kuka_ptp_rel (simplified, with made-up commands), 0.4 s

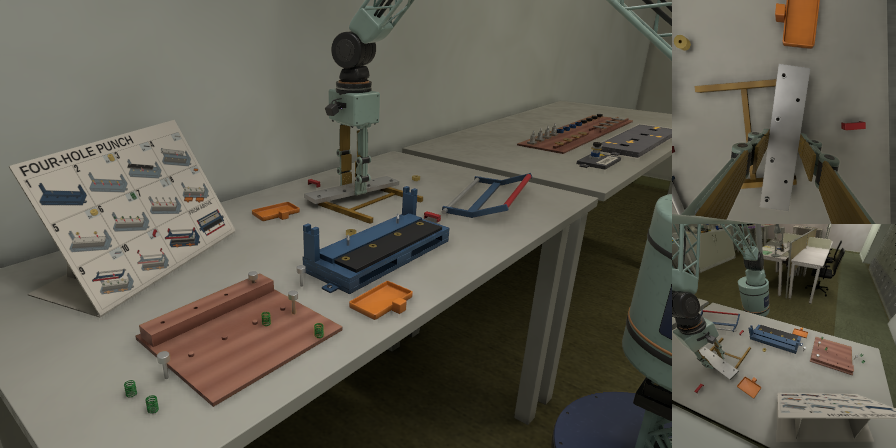R joints 77 46 94 0 41 -65, 215 -811 40, 0 0 -100, -22 -98 0, 55. Torso joints 37. Base. Camera 1210 102 486, -66 -65 -39, -70 71 0

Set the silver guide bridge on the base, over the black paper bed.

PTP_REL {A1 -0.13, A2 -1.13, A3 -0.12, A4 -0.01, A5 1.24, A6 0.13}
GRIP(47.3)
